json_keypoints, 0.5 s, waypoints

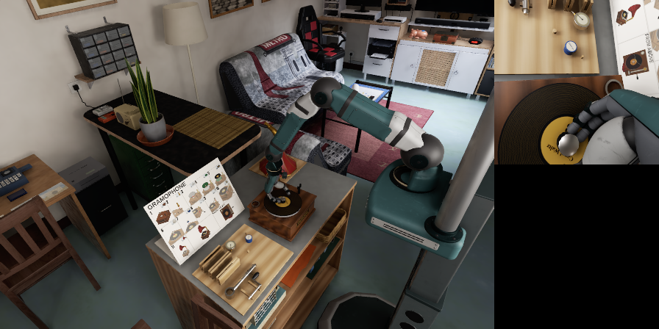R 529 43 156, -45 -40 -80, 60 53 -60, 41, tips 15 19 125, 24 75 125, 6 76 126. Base. Camera -8 891 1107, 52 -60 -60, -79 -61 -7
{"arm": {"points": [583.3, 91.3, 251.9, 511.0, 27.1, 174.6, 547.5, 59.5, 137.7], "thumb": [15.3, 19.0, 124.5], "index": [23.9, 74.8, 125.1], "middle": [6.4, 75.6, 125.9]}, "base": [0.0, 0.0, 0.000]}

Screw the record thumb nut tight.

{"arm": {"points": [590.1, 14.2, 251.8, 509.2, 54.6, 169.7, 542.3, 38.1, 141.9], "thumb": [15.3, 19.1, 124.5], "index": [23.3, 72.2, 124.8], "middle": [6.4, 68.2, 124.1]}, "base": [-0.1, 0.0, 0.000]}
